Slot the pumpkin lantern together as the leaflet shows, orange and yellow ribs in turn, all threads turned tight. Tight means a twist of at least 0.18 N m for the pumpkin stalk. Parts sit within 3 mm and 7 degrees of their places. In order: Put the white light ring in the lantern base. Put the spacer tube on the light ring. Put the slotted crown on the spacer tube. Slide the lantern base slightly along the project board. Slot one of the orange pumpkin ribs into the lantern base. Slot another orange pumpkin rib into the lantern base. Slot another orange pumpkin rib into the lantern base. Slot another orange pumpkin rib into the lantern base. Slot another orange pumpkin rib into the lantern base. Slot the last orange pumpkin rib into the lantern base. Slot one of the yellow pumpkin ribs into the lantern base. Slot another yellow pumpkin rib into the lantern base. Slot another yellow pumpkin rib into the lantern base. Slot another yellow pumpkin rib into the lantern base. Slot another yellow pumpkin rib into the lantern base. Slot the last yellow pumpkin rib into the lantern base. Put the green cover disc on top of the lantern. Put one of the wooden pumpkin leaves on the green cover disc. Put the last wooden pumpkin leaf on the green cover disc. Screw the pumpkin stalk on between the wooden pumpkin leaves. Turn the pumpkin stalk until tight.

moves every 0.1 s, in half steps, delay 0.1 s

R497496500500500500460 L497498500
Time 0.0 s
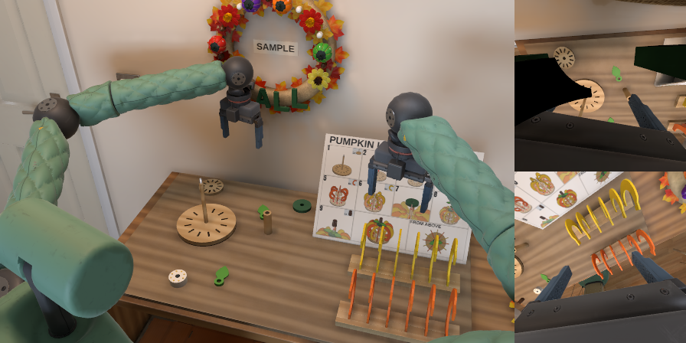C535 R571680473500600500582500443110e592644349 L481697572500600500582500442110e357658548

R482496509505510506460 L486496488
R460494527512526519460 L466492470500498500500
R428488547519546534481e504512525 L437488458500494500500
R395480567522562551500e504512530 L407486456500488500500
R371470579517570563500e503510539 L386486468499484498500
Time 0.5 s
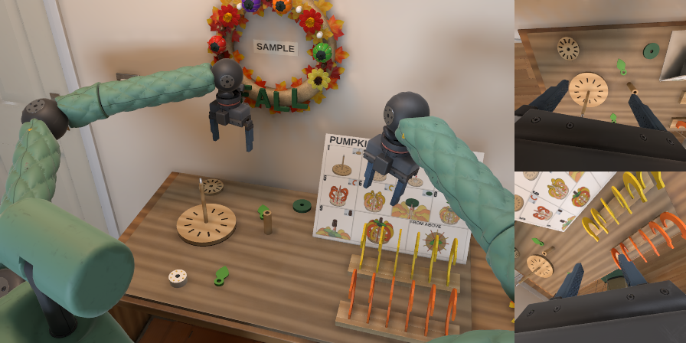C535 R560679481483598512563520425064e592645351 L472696566500600500584500445110e350658547

R358464582509574569500e500508546 L373490488499482498500
R354460580497572571500e498504552 L369494509498482501500
R355456574490568574500e495500558 L369496522498484501500
R356454570481564576500e491494560 L371496528500484500500
R356456563474560579500e488492566 L371496530500484500500
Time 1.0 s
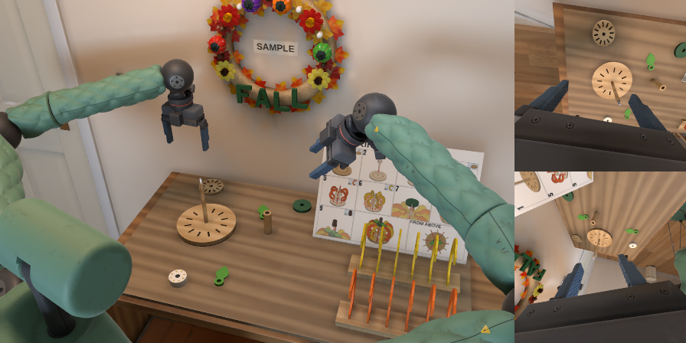C535 R522669502444573538483535408064e592644360 L438694566500600500591500459110e320663540

R358460559465556578500e485488568 L372494532498484501500
R366464553460552578500e480484572 L375496532498484501500
R370472549454550577500e476480573 L378496533501484502500
R376480547449548574500e470476575 L381494533501482502500
R383490542445544572500e465474576 L393494529500484500500
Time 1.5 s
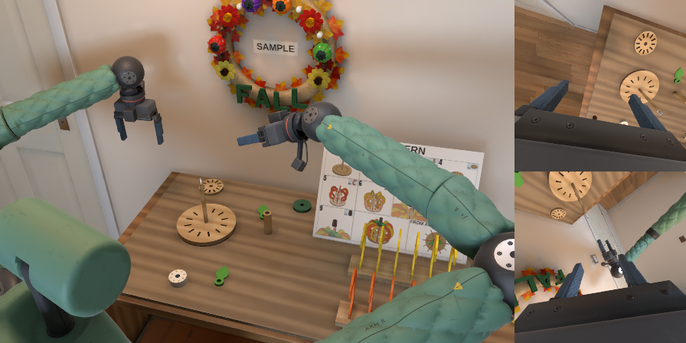C535 R485660518425542550436470430064e586638376 L403694576500600500596500473110e293672529

R389500537442542571500e464476577 L407496525500488500500
R392512534439544571500e461476579 L425496518501492502500
R401520530438542567500e458480579 L446496512501494502500
R407532525435542566500e458488582 L468496508
R412542521435542566500e457496585 L487494503
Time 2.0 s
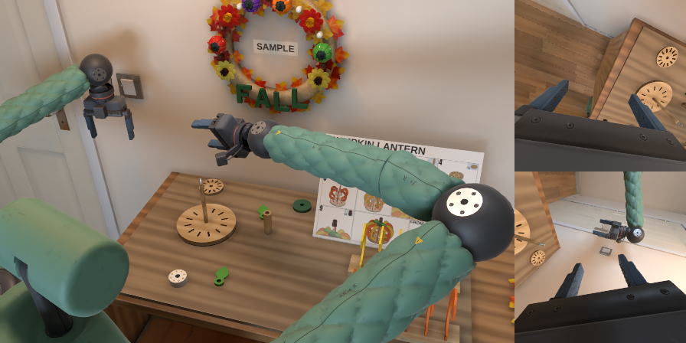C535 R456663528426525563461408491064e575629393 L382694582501600500598499483110e280678520

R421552516437544562500e462508584
R425564508435544559500e464524587 L502496496
R428580503427550563500e468540594
R432590495430554560500e470558598
R450590486438556554500e477572590
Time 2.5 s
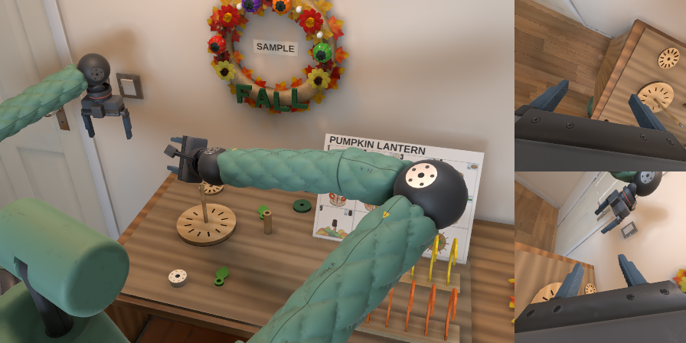C535 R435681532441530575525418552064e566631415 L381694582500600500598500482110e279679519

R457602475437560552500e475584591
R468602466440564550500e473588588
R478608456442570546500e469592586
R492608445448576541500e461582579
R504606433454580536500e459574571
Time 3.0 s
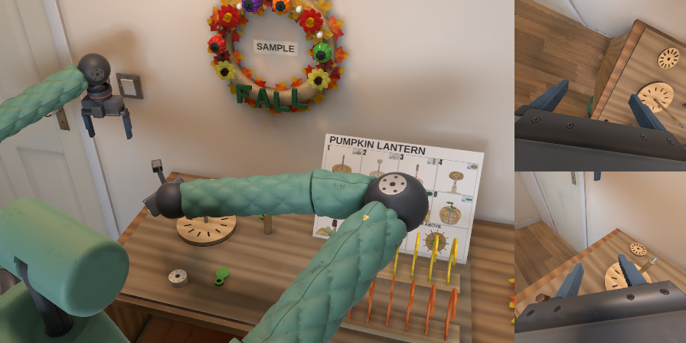C535 R426709524470553579585477548064e559653437 L381694582500600500598500482110e279679519

R518600422461588531500e455568566
R533592413466592524500e455562559
R545574406475594517500e454554552
R558562399485598510500e453548547
R544548404490578500500e450514540
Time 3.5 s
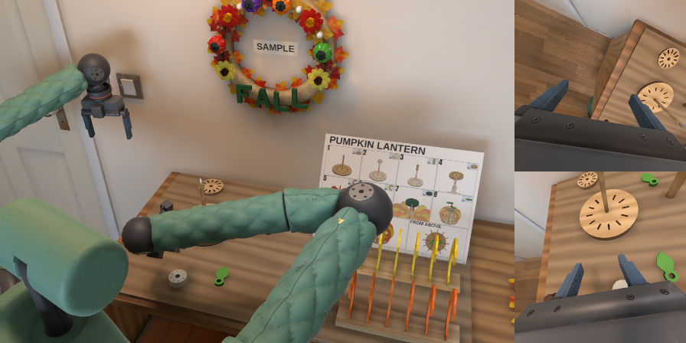C535 R434734501517574565595506469064e548669453 L381694582500600500598500482110e279678519

R512536422493544495500e442462533
R489528440495516494500e440430524
R479520458495500494500e451450518
R486512476495496497500e475482510
R495504491
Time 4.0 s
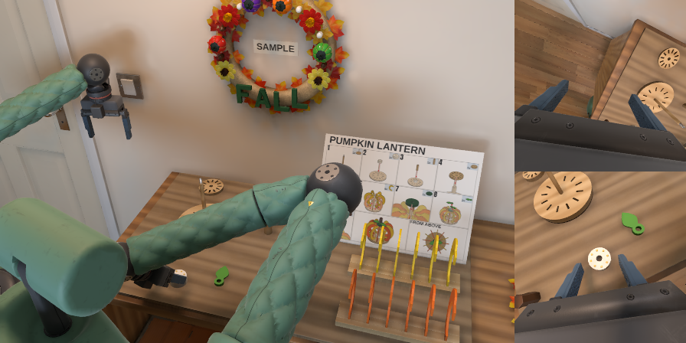C535 R434743485536576554583500444064e534662461 L381694582500600500598500482110e279678519

R500500497500498500500
hold
R500496497
hold
hold
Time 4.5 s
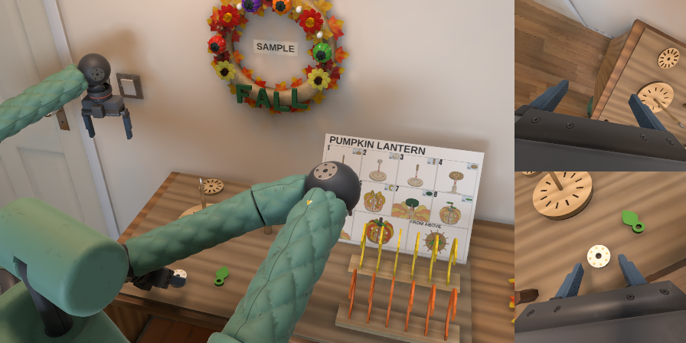C535 R434744484535577554584500445064e533661461 L381694582500600500598500482110e279678520

R499494496 L501492494
hold
L501494494
hold
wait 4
R507514509
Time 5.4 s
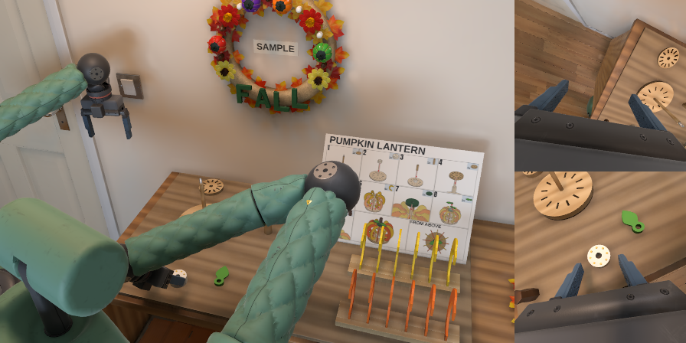C535 R434743484535577554584500445064e533661461 L381693582500600500598500482110e279678519

R513528520
R515532522
R512526519
R507516509
R502506503500500500460
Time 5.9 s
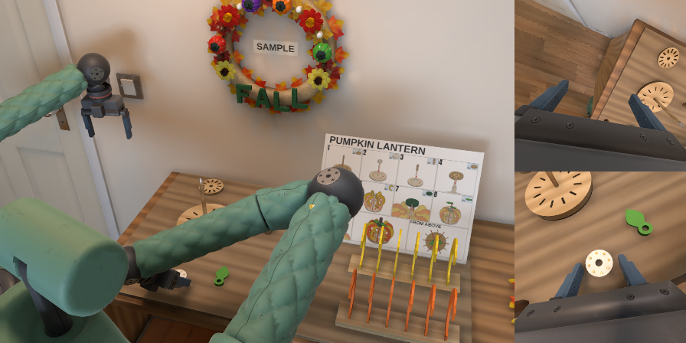C535 R437750489536577554584499445064e535665461 L381693582500600500598500482110e279678520

R500500500500500500460
R500498497500500500460
R500498497500500500460
R500492497500500500490
R501470502500500500490e505484493
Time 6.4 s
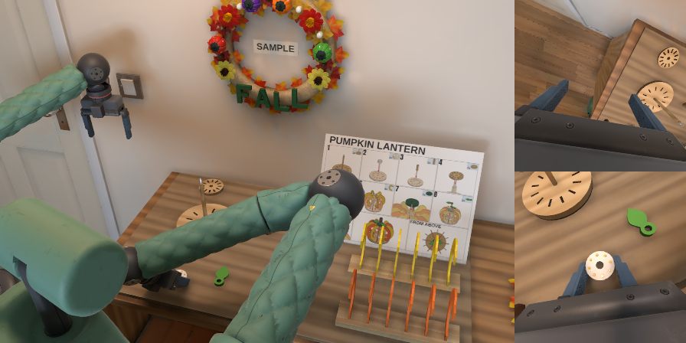C535 R437751490536577553584499445047e535666461 L381693582500600500598500482110e279678519

R503442508500500500490e509466485
R508412529e516452475
R515396552e522448467
R521392572e524452466
R526400584e520462471
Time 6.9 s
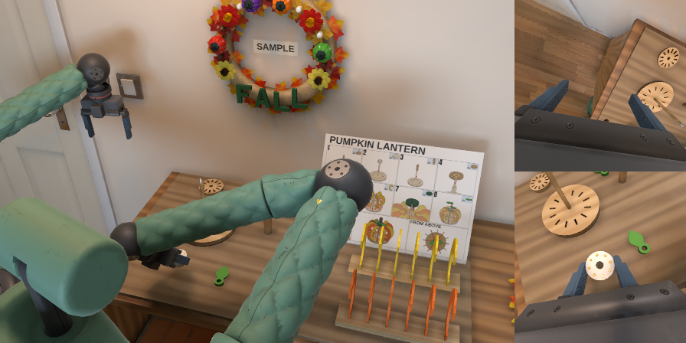C535 R439734497536577553584499445047e539655455 L381693582500600500598500482110e279678519

R526406594e513468477
R527412599e506476485
R529418605e499484493
R529428605e493490501
R527448599503500500500e489500509
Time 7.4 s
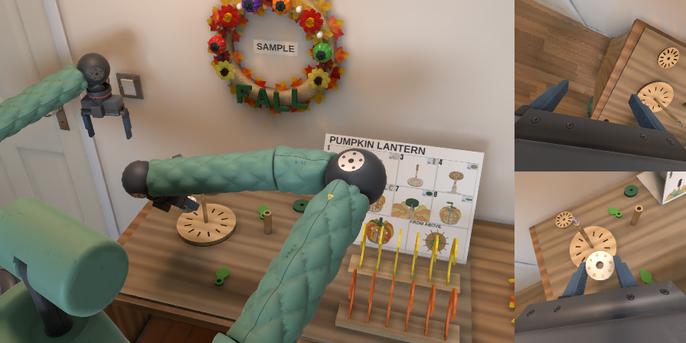C535 R446710523536577553584499445047e542646449 L381693582500600500598500482110e279678519

R523470587e487510516
R519488569e485516520
R514498550
R508500527
hold
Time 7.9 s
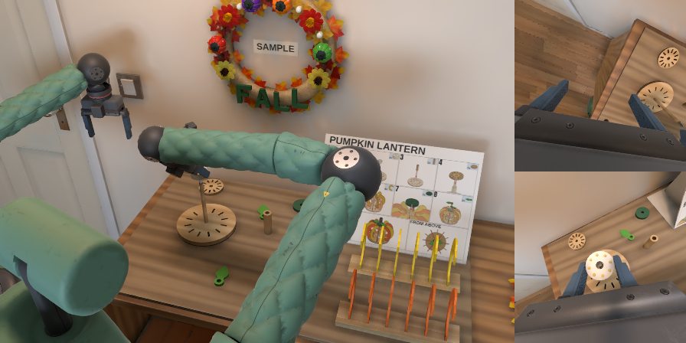C535 R452703545535577553584499445047e540646451 L381693582500600500598500482110e279678519

hold
hold
hold
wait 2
R500498497
hold
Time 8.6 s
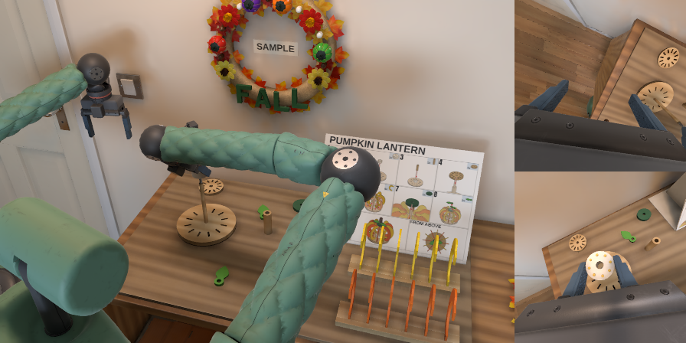C535 R452703546535577554584500445047e540646451 L381693582500600500598500482110e279678519

hold
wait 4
R499514493
R499528493
R499534496
R500536497e494524515
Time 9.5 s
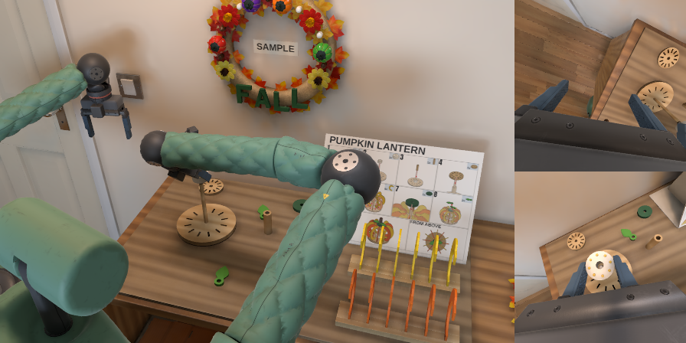C535 R452708546536577554584500445047e540648452 L381693582500600500598500482110e279678519

R499546496e494528515
R501558494e496540518
R500570497e496548521
R500576497e495548522
R500580497e495554522
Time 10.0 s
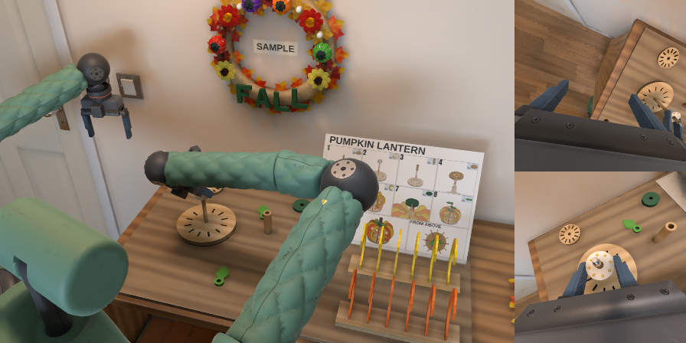C535 R452724545535577554584500445047e540655454 L381693582500600500598500482110e279678519

R500580497e492552522
R500572497e492548519
R502562496e491544517
R502546496
R500534497
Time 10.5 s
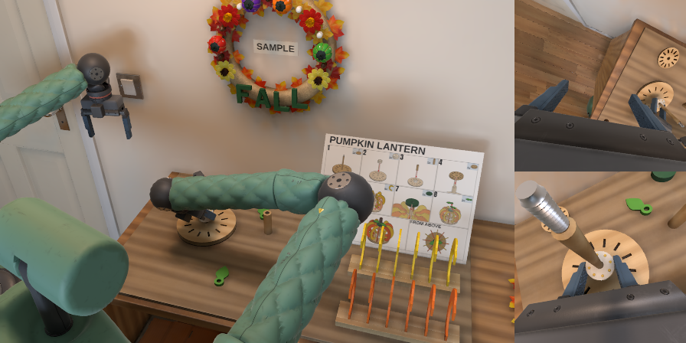C535 R452744545536577554584500445047e540666458 L381693582500600500598500482110e279678519

R500516497
R500502497
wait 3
R500498497500500500511
hold
hold
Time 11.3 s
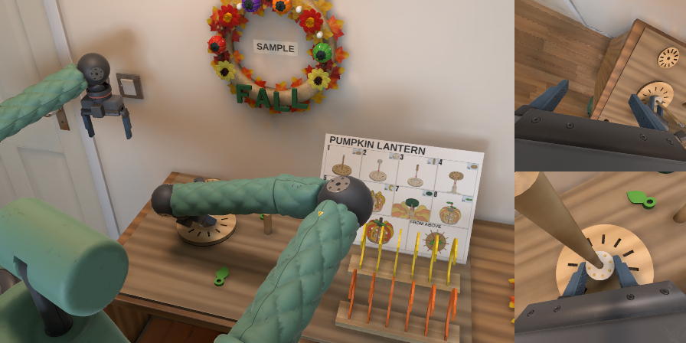C535 R452747545536576554584500445047e540669459 L381693582500600500598500482110e279678519

hold
hold
hold
R497486490
R488468479
R489452463495500504500e501480494
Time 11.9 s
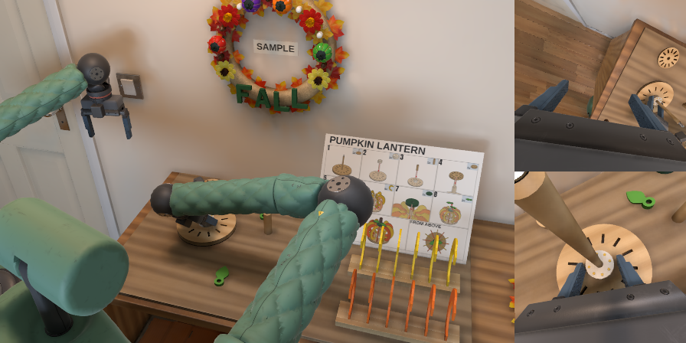C535 R451746544536577554584500445058e540669459 L381693582500600500598500482110e279678519

R500442452483500511500e522480480
R529438449475500517488e547488463
R561442452471500521500
R590452465466500522500
R609466480466500522500
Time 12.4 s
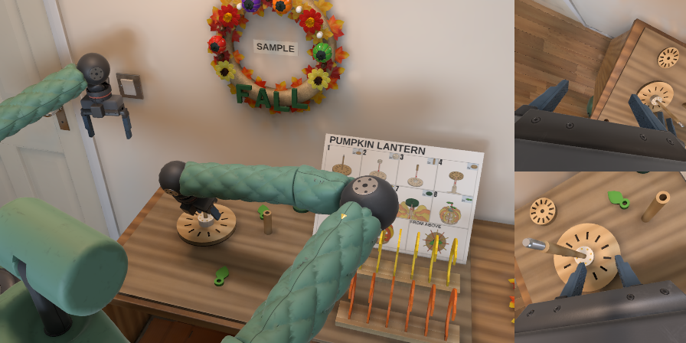C535 R458731533525589538584500445045e550663450 L381693582500600500598500482110e279678519

R616478495466502522500
R611490504466502522500e549536459
R603494508468500520500e536534469
R585496507475500517500e524532481
R570498508480500513500e514530492
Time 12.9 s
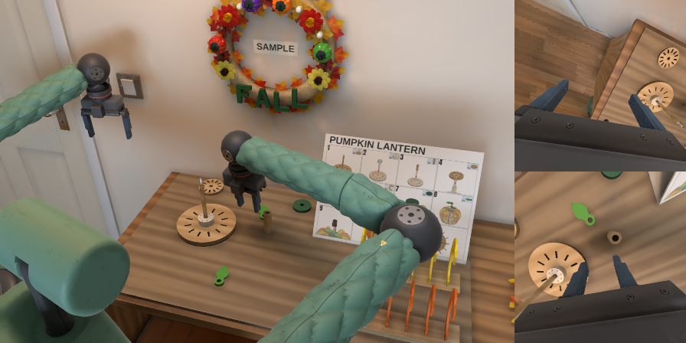C535 R487727533506599508584500445046e568670434 L381693582500600500598500483110e279679519

R553498506488500507500e506520498
R534496504492500503500
R514496499
hold
hold
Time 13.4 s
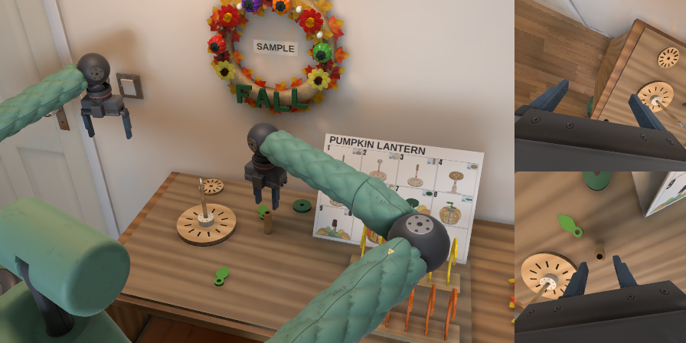C535 R497728535500600499584500445046e571674431 L381693582500600500598500482110e279679519

hold
hold
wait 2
R500518497
R500538497
R502542499
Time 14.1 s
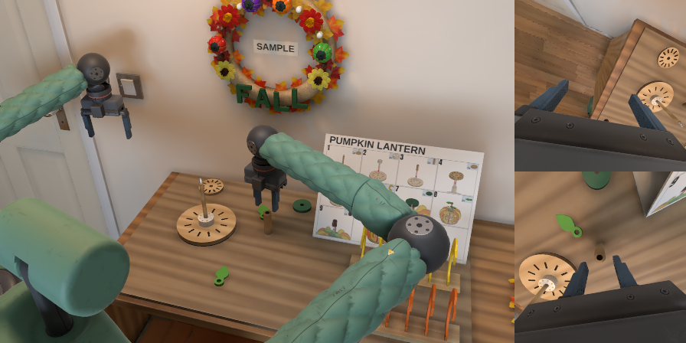C535 R497731534500600499584499445046e571675431 L381693582500600500598500482110e279679519

R500534500
R499522498
R499508496503500500460
R500500497503500500460
R500496497500500500460
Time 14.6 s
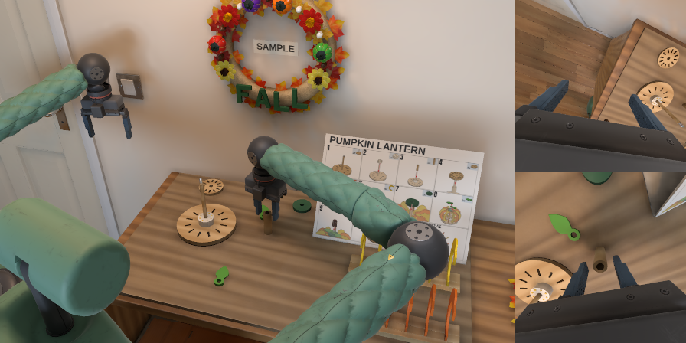C535 R497738535500600500584500445043e572680432 L381693582500600500598500482110e279679519

R500496497500500500468
hold
hold
R500492497
R499472498e490488510
R494446499e487472510
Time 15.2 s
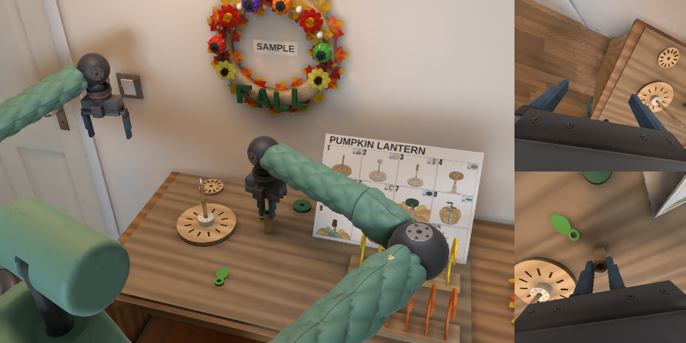C535 R497737535500600500584500445023e572679432 L381693582500600500598500482110e279679519

R478418502
R461402505
R443396509
R432394510e445448546
R422398514e437448550
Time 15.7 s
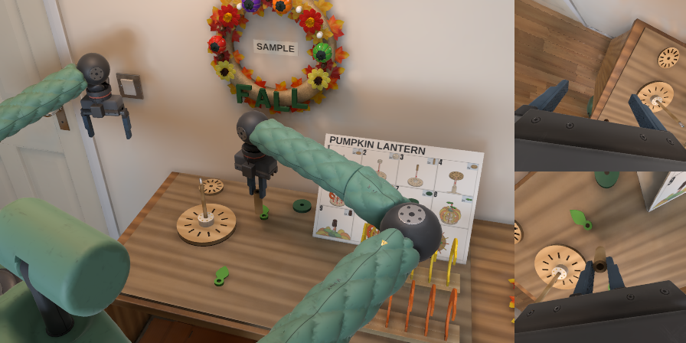C535 R489716536500600500584500445023e566668436 L381693582500600500598500483110e279679519

R417404514e431452552
R411416517e427458553
R408430516
R410450515
R419468513
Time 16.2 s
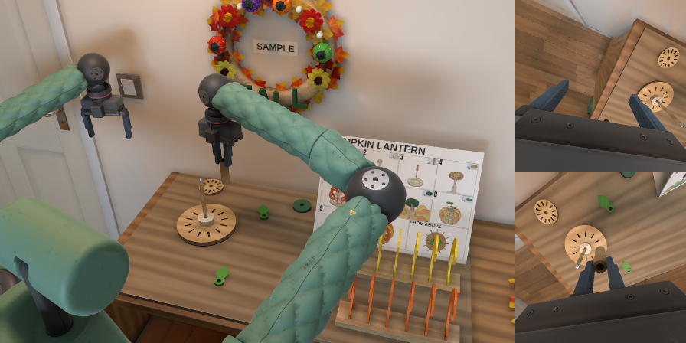C535 R466693541500600500584500445023e550654447 L381693582500600500598500482110e279679519

R437484511
R455496508
R478500502
R493498498
hold
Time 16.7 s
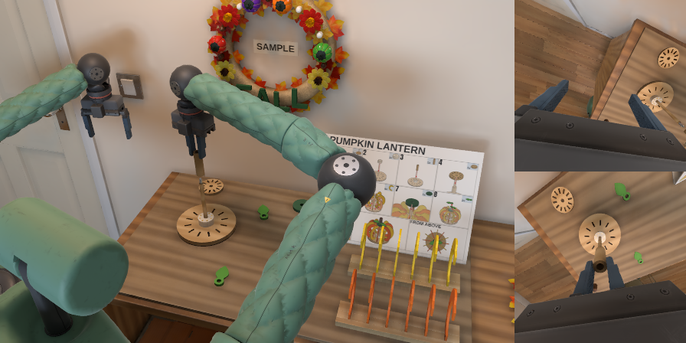C535 R451690545500600500584500445023e539652454 L381693582500600500598500482110e279678519

hold
hold
hold
hold
hold
hold
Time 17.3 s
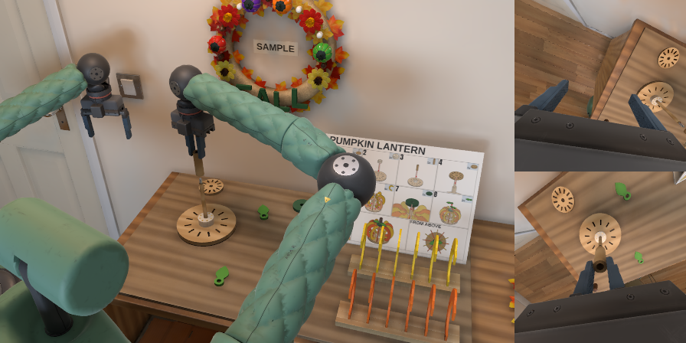C535 R451690545500600500584500445023e539652454 L381693582500600500598500483110e279678519

hold
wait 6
R502510496e493508508
R501526494
R501534494
R500534497501500502500
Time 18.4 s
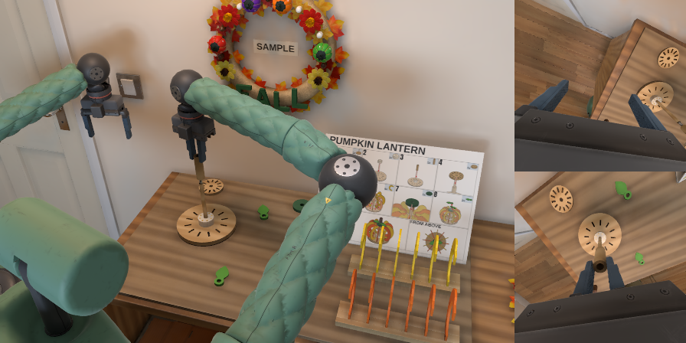C535 R451694544500600500584500445023e539652454 L381693582500600500598500482110e279678519

R500536497
R500544497
R500558497e497532512
R500570497e498538514
R501576494
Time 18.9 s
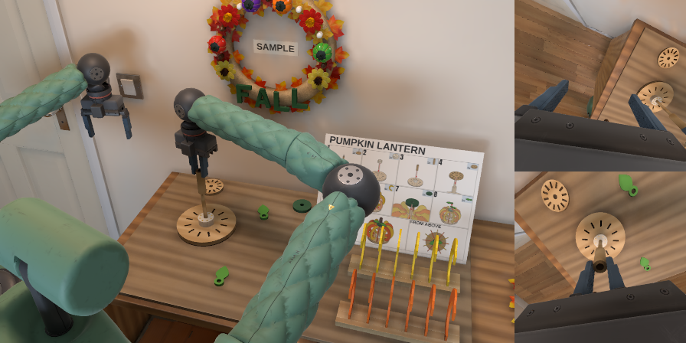C535 R451707544500600501584501445023e541659455 L381693582500600500598500482110e279679519

R502574496
R502566496
R502556496
R502540496
R502530496e492518509
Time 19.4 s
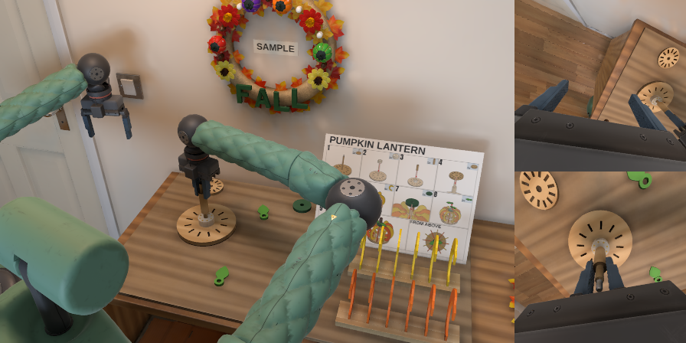C535 R451725544500600501584501445021e543669456 L381693582500600500598500482110e279678519

R502516496e491508507
Re490512510
hold
hold
hold
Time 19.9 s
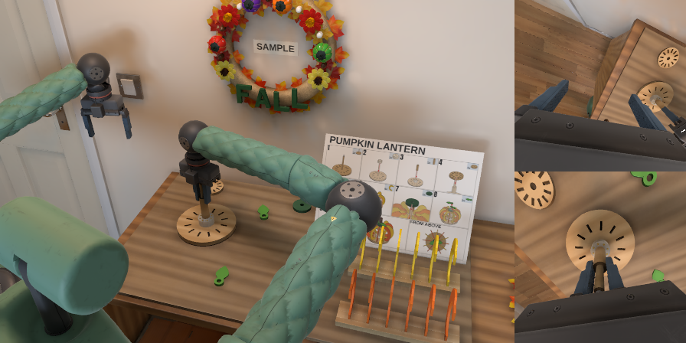C535 R451729544500600501584501445021e544671457 L381693582500600500598500482110e279678519

hold
R502498496500500500513
hold
hold
hold
R499490498
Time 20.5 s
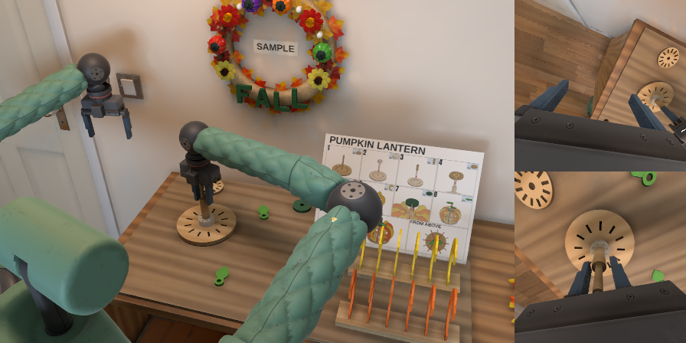C535 R451729544500600501584501445034e544671456 L381693582500600500598500482110e279678519

R498472494
R492452486502498499500
R473444463503496498500
R451444442503494498540e484468502
R441446447503494498540e472466510
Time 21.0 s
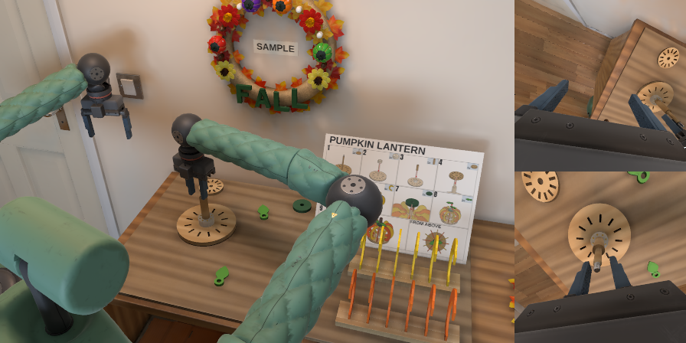C535 R447720539501600502585500447034e543667456 L381693582500600500598500482110e279678519

R438446470503494498540e461472518
R450450511503492498540e447480529
R464456551503492498538e436486535
R481470589504492499500e431502542
R496488611506492498500e428514544
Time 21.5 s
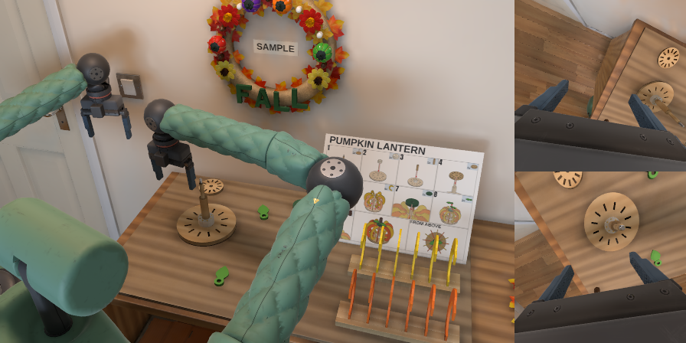C535 R434707542503600505588500453101e534657459 L381693582500600500598500482110e279678519

R517522609506492498500e441532541
R534550601506490498500e454546536
R544572595506490498500
R544582585506492498500
R543586581506494498500
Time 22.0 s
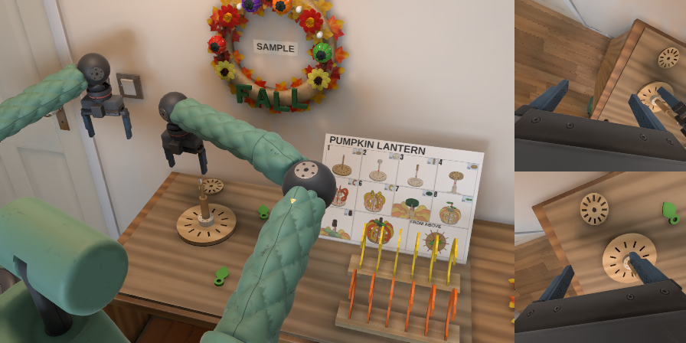C535 R440719570504600509592500461102e521664468 L381693582500600500598500482110e279678519

R541584575506494498500e460562529
R536578566
R531562552504496499500
R523548538
R519536528
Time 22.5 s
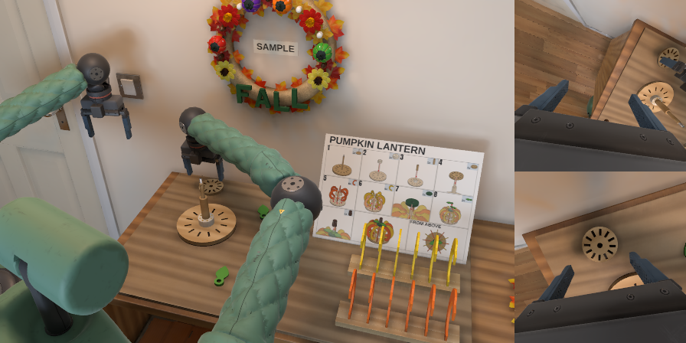C535 R449739589504599512594500465102e515678473 L381693582500600500598500483110e279678519

R510518513502500499500
hold
hold
hold
R500498497
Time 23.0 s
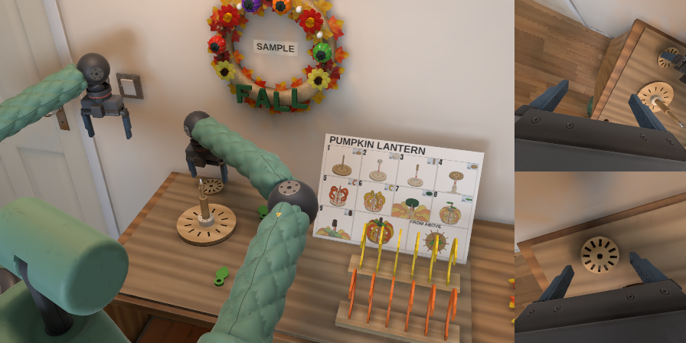C535 R451743592505599513594500465102e513682474 L381693582500600500598500482110e279678519

hold
R499498498
hold
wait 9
R502496496
hold
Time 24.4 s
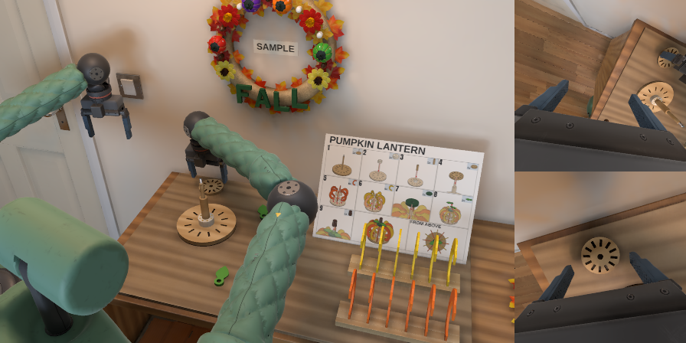C535 R451743592505599513594500465102e512682475 L381693582500600500598500482110e279678519

hold
hold
R502516499
R501534502e476530511
R501542502e474534513
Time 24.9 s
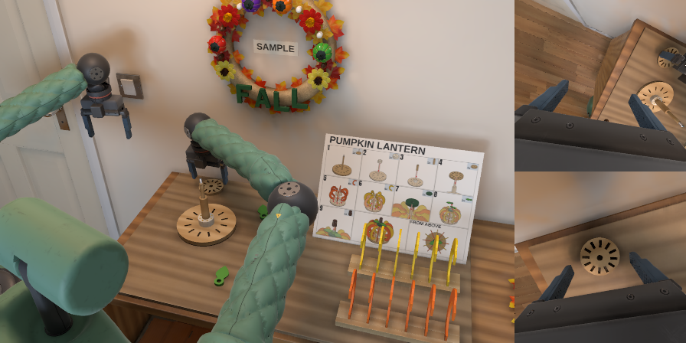C535 R451746592505599513594500465102e513683475 L381693582500600500598500482110e279678519

R503534500e477532510
R504522499e479528509
R503506498500500500460e481516505
R500498497500500500460
R500494497502500499460
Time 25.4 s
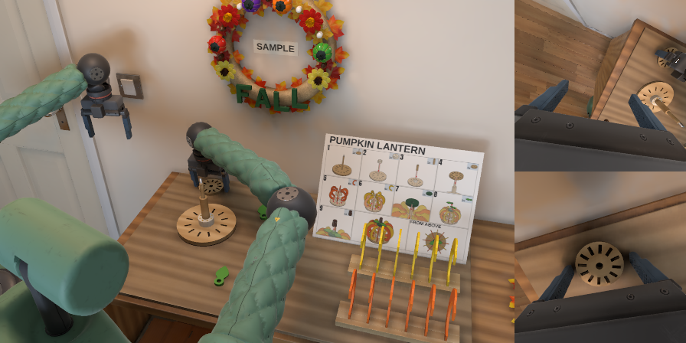C535 R451753593505599512594500465101e512687475 L381693582500600500598500482110e279679519

R500496497502500499460
R502498496500500500490
R500496497501500502490
R500492497500500500490
R501472494
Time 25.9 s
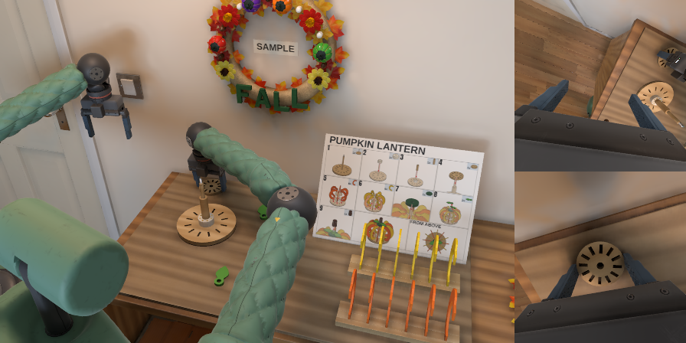C535 R451752593505599513594500465081e512687475 L381693582500600500598500482110e279679519

R500444490500502500500
R501414476501506502500e502462496
R499394457500510500500
R500386442500510500500
R498388430500512500500e528446478
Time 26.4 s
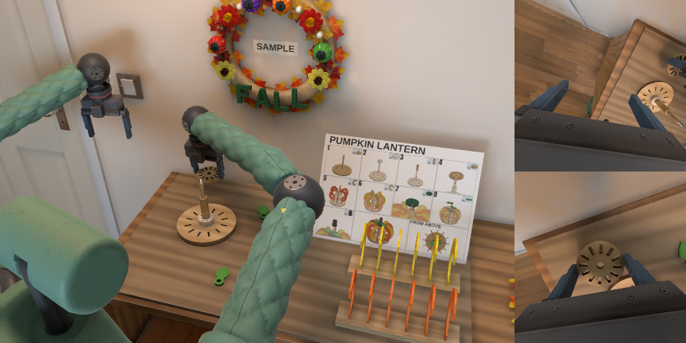C535 R451733587506599513592500460081e516677473 L381693582500600500598500482110e279678519

R501396420498512501500e533446474
R500402413498510501500e535450473
R500414406498510501500e538458470
R499430399498512501500e540462466
R500456400497512500500
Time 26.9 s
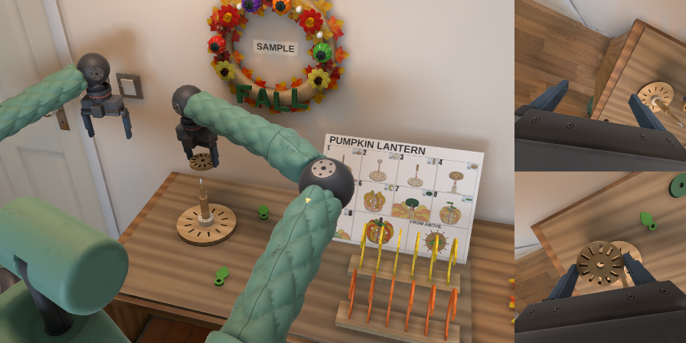C535 R451708564507599513587500451081e530660462 L381693582500600500598500482110e279678519

R499476409497510500500
R500494429498506501500
R499502447500504500500
R502502470
R500498487
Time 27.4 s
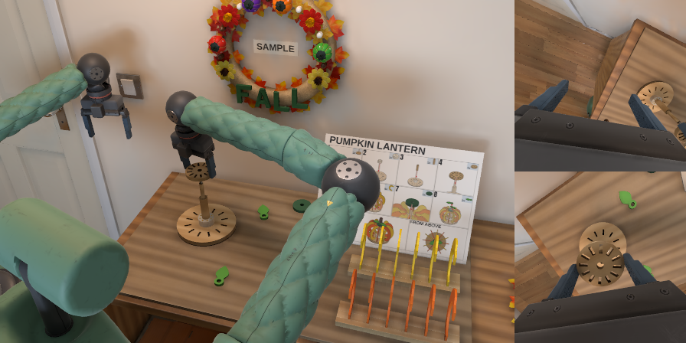C535 R451704545508599512584500445081e541655454 L381693582500600500598500482110e279679519

hold
hold
hold
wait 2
R500510497
R500522497501500502500
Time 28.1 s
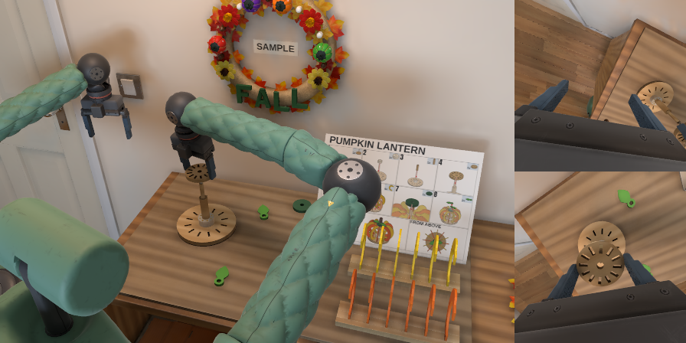C535 R451704545508599512584500445081e541655453 L381693582500600500598500482110e279679519

R500528497e496520511
R500522497
R500512497
hold
hold
